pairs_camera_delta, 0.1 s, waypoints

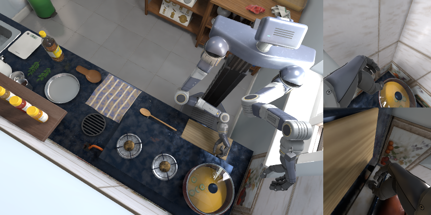R 355 297 1323, -61 79 5, 79 61 -4, 19, tips 15 32 123, 24 66 124, 6 65 124, -10 41 65, -21 39 59. L 415 287 793, -52 58 62, -64 -75 16, 35, tips 15 -22 124, 21 -71 126, 4 -72 125, -13 -72 122, -27 -74 109. Base. Camera 1386, 7 -35 -93

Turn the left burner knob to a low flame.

R: position x=-6 y=+11 z=+1 rotation rx=+0.0 ry=+0.1 rz=+0.0 grip=+7 thumb thumb_x=+0 thumb_y=-6 thumb_z=+1 index index_x=+0 index_y=+1 index_z=+1 middle middle_x=+0 middle_y=+2 middle_z=+1 ring ring_x=+0 ring_y=-1 ring_z=+0 little little_x=+0 little_y=+0 little_z=+1 | L: position x=+0 y=+1 z=+0 rotation rx=+0.3 ry=+0.0 rz=-0.4 grip=-1 thumb thumb_x=+0 thumb_y=+0 thumb_z=+0 index index_x=+0 index_y=-1 index_z=-1 middle middle_x=+0 middle_y=+0 middle_z=+0 ring ring_x=+0 ring_y=+0 ring_z=+0 little little_x=+0 little_y=+0 little_z=+0 | base forward=+0 left=+0 turn_left=+0.0
